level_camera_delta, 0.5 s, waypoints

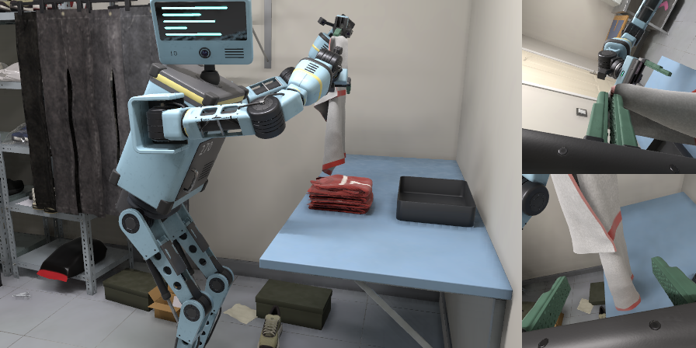R 255 133 1737, 21 47 85, 97 2 -25, 100. L 282 -53 1888, -29 24 -93, -10 96 27, 5. Base. Camera 1361, 0 25 97, 100 0 0

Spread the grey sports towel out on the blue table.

L500500500500500500495 B500500500
